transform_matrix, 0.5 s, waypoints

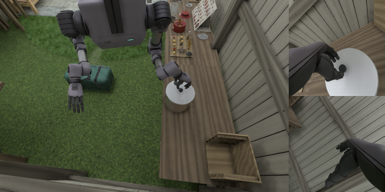R 284 -303 1094, 52 -19 -83, 84 26 47, 96, tips 15 -12 123, 26 105 124, 5 106 125, -16 106 122, -40 102 103. L 219 376 1047, 3 -2 -100, 2 -100 2, 40, tips 15 -19 124, 23 -75 126, 5 -74 126, -11 -40 66, -27 -38 59. Base. Camera 732 45 1867, -51 6 -86, 15 99 -2
right matrix: -0.129 0.843 0.522 0.284 0.945 0.264 -0.192 -0.303 -0.299 0.468 -0.831 1.094; gripper: 0.096; thumb: 0.015 -0.012 0.123; index: 0.026 0.105 0.124; middle: 0.005 0.106 0.125; ring: -0.016 0.106 0.122; little: -0.040 0.102 0.103
left matrix: 0.999 0.025 0.026 0.219 0.025 -0.999 -0.019 0.376 0.026 0.020 -0.999 1.047; gripper: 0.040; thumb: 0.015 -0.019 0.124; index: 0.023 -0.075 0.126; middle: 0.005 -0.074 0.126; ring: -0.011 -0.040 0.066; little: -0.027 -0.038 0.059
base: 0.000 0.000 0.000

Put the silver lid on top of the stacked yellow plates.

left matrix: 0.999 0.025 0.024 0.220 0.025 -0.999 -0.019 0.376 0.024 0.020 -1.000 1.074; index: 0.023 -0.074 0.126; middle: 0.005 -0.075 0.125; ring: -0.012 -0.040 0.065; little: -0.027 -0.038 0.060
